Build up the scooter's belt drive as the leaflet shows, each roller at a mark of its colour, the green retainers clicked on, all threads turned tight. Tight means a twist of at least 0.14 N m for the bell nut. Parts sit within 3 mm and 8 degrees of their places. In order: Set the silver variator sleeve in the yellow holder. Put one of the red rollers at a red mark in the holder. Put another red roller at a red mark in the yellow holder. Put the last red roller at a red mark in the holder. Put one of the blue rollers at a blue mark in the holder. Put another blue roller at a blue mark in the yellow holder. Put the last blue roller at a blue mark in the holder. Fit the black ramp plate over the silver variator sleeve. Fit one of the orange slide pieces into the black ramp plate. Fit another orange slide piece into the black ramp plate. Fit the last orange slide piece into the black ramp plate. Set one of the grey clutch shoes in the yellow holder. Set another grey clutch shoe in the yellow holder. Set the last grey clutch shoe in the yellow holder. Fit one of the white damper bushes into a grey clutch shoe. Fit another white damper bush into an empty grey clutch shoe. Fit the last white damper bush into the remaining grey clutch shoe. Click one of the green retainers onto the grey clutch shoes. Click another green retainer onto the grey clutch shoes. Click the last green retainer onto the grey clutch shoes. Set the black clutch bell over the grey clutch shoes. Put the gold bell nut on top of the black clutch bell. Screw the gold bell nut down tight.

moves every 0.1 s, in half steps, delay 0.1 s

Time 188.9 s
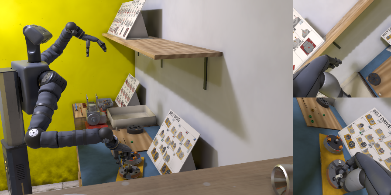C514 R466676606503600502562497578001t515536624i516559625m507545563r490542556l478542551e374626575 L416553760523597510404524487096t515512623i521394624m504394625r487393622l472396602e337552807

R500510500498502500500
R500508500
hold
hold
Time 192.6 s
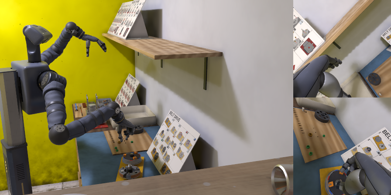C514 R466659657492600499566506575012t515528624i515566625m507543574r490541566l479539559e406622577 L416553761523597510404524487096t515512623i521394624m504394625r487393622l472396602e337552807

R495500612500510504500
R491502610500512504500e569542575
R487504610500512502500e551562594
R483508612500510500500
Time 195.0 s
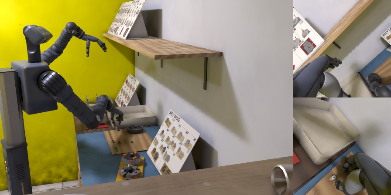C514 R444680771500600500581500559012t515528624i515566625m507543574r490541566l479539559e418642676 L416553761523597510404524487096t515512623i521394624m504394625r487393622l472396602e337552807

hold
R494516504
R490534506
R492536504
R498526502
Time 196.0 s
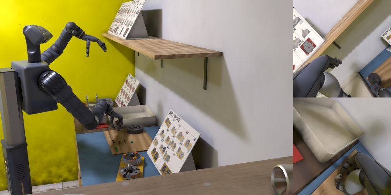C514 R442687772500600500581500559012t515528624i515566625m507543574r490541566l479539559e416643677 L416553761523597510404524487096t515512623i521394624m504394625r487393622l472396602e337552807

Ri500495500
Rt500503500i500495500
Rt500503500i501495500
Rt500503500i501495500
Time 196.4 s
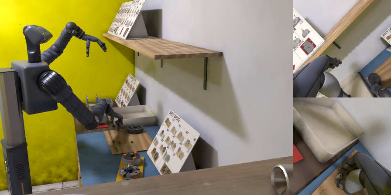C514 R442687772500600500581500559004t515532624i516560625m507543574r490541566l479539559e416643677 L416553761523597510404524487096t515512623i521394624m504394625r487393622l472396602e337552807

Rt500503500i501495500
Rt500501500i500498500
Rt500505499i500495498m500500499r500500499l500500499
Rt501509497i501491496m500500497r500500497l500500497
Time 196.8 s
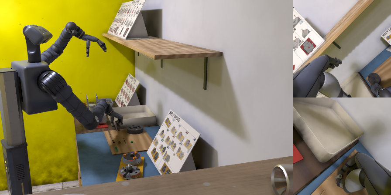C514 R442687772500600500581500559002t515533624i516558626m507543574r490541566l479539559e416643677 L416553761523597510404524487096t515512623i521394624m504394625r487393622l472396602e337552807

Rt501510497
Rt501511497i502491497m500500497r500500497l501500497
Rm500500497r500500497l501501498
Rm500500497l501501498
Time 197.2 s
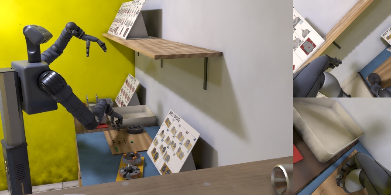C514 R442687772500600500581500559001t515535624i516557625m507543571r490541563l479539556e416643677 L416553761523597510404524487096t515512623i521394624m504394625r487393622l472396602e337552807

Rt501509497i501490496m500500497r500500497l500500498
R500496500
R500478498m500500497r499500497l500500498
R504456492
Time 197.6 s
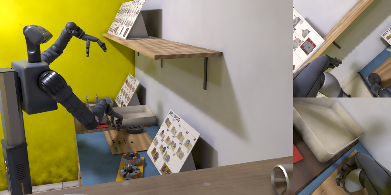C514 R442686772500600500581500559001t515534624i516557625m507544567r491540560l479540554e416643677 L416553761523597510404524487096t515512623i521394624m504394625r487393622l472396602e337552807

R514436470500504500500t501510497i501491497m500500497r500501498l500501498e526496478
R525430442500510502500
R535442418500514502500
R541460402500518502500m500501498r499501499l500501499
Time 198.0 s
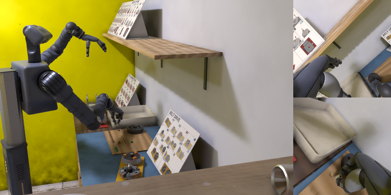C514 R446673763500600500584500555001t515534624i516557625m507544564r490541557l479541552e422644669 L416553761523597510404524487096t515512623i521394624m504394625r487393622l472396602e337552807

R543474394500518502500
R543484392500518502500e519508416
R543492390500518502500r500501499
R543496390498518502500
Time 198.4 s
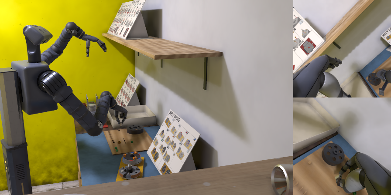C514 R456667740499600501590501543001t515534624i516557625m507545563r490542557l478542551e426646650 L416553761523597510404524487096t515512623i521394624m504394625r487393622l472396602e337552807

R541498390498518502500
R539500390500516502500
R537500390500516500500e501488406
R537500390498516500500
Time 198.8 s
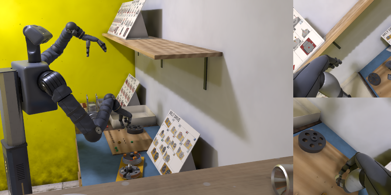C514 R465667716498600502595502531001t515535624i516557625m507545563r490543556l478542551e426645630 L416553761523597510404524487096t515512623i521394624m504394625r487393622l472396602e337552807

R537500390498516500500
R533500390498514500500
R531500388498514500500
R529500388498514498500
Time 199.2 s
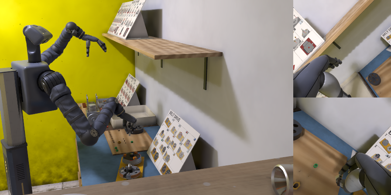C514 R473667692498600501598502520001t515535624i516557625m507545563r490543556l478542551e423640610 L416553761523597510404524487096t515512623i521394624m504394625r487393622l472396602e337552807

R527498388498514498500
R527498386496514498500
R527498386496512498500e475442414
R525498388498512498500
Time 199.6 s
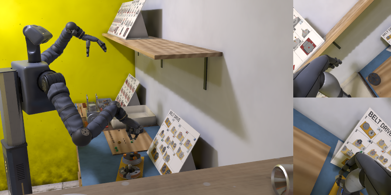C514 R479667667499600500600501510001t515535624i516557625m507545563r490543556l478542551e418629590 L416553761523597510404524487096t515512623i521394624m504394625r487393622l472396602e337552807

R523496388498514498500
R521496386498514498500
R521496386498512498500
R521496386498512498500
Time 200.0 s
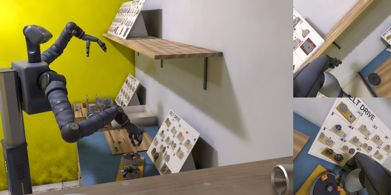C514 R485666642500600499600500500001t515535624i516557625m507545563r490543556l478542551e408619576 L416553761523597510404524487096t515512623i521394624m504394625r487393622l472396602e337552807

R521500386498514498500
R521504388498516498500
R519516398498514498500
R517530414500510498500
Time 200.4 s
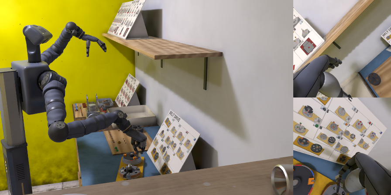C514 R490666617502600498599498490001t515535624i516557625m507545563r490543556l478542551e398618572 L416553761523597510404524487096t515512623i521394624m504394625r487393622l472396602e337552807

R509540444500508498500
R504542472e492508502
R502530492
R502516500
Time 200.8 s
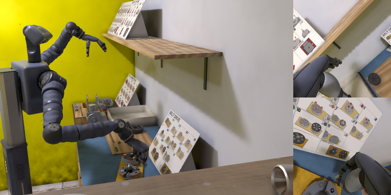C514 R492675606502600498599498485001t515535624i516557625m507545563r490543556l478542551e395620572 L416553760523597510404524487096t515512623i521394624m504394625r487393622l472396602e337552807

R500510502
R498508500
hold
R500500500
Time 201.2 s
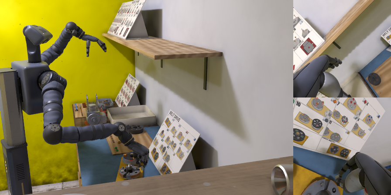C514 R492677606502600498599497485001t515535624i516557625m507545563r490543556l478542551e395621573 L416553761523597510404524487096t515512623i521394624m504394625r487393622l472396602e337552807

hold
hold
R502510502500500502500
R504518502502500504500
R502520502
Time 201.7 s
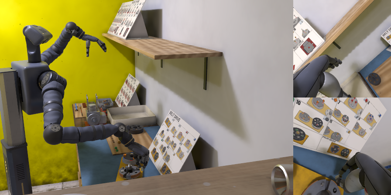C514 R492679607501600499599499485001t515535624i516557625m507545563r490543556l478542551e396621573 L416553761523597510404524487096t515512623i521394624m504394625r487393622l472396602e337552807

R496514502
R490508502
R488502502
hold
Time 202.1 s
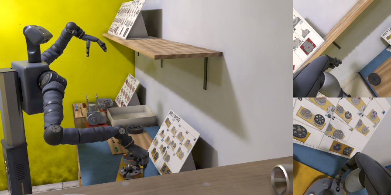C514 R491681607501600499599499485001t515535624i516557625m507545563r490543556l478542551e395622574 L416553761523597510404524487096t515512623i521394624m504394625r487393622l472396602e337552807

R498498500
R502488500
R500476500
R486478496
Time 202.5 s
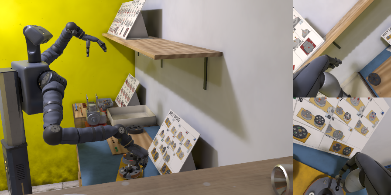C514 R491679607501600499599499485001t515535624i516557625m507545563r490543556l478542551e395621573 L416553761523597510404524487096t515512623i521394624m504394625r487393622l472396602e337552807

R470490490
R468498490
R476500492
R488500496
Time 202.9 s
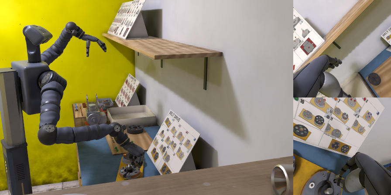C514 R484677605501600499599499485001t515535624i516557625m507545563r490543556l478542551e389621572 L415552761523597510404524487096t515512623i521394624m504394625r487393622l472396602e337552807

hold
hold
hold
R498504502
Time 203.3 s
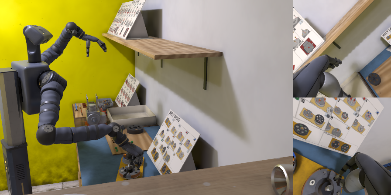C514 R484677605501600499599499485001t515535624i516557625m507545563r490543556l478542551e388621572 L416553761523597510404524487096t515512623i521394624m504394625r487393622l472396602e337552807

R496510502
R498512500
R500514500
R500516500e500500502
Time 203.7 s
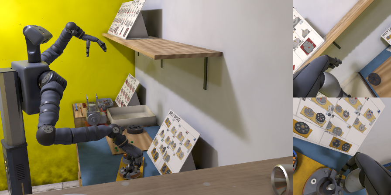C514 R484680605501600499599499485001t515535624i516557625m507545563r490543556l478542551e388622572 L416553761523597510404524487096t515512623i521394624m504394625r487393622l472396602e337552807

R500518500e500500502
R500510500
hold
hold
